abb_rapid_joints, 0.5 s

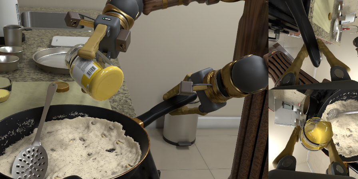R joints 65 49 117 96 44 37 -62, 673 -222 199, 85 34 -41, -35 -22 -91, 73. L joints 96 6 58 81 -7 -22 5, 457 -160 88, -10 -82 -57, -4 -57 82, 18. Torso joints 481. Camera 1146 225 415, -76 -55 -36, -61 79 7
T_ROB_R: MoveAbsJ [64.8,49.3,117.3,95.6,44.2,37.2,-61.8], vmax, fine, tool0;
T_ROB_R: g_MoveTo 73.4;
T_ROB_L: MoveAbsJ [96.0,6.0,57.8,81.5,-6.9,-22.0,5.4], vmax, fine, tool0;
T_ROB_L: g_MoveTo 18.4;
Set_torso [481.3];

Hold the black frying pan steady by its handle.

T_ROB_R: MoveAbsJ [64.8,49.3,117.4,95.7,44.2,37.2,-61.7], vmax, fine, tool0;
T_ROB_R: g_MoveTo 63.7;
T_ROB_L: MoveAbsJ [96.6,5.6,57.2,81.5,-7.0,-21.9,5.9], vmax, fine, tool0;
T_ROB_L: g_MoveTo 0.0;
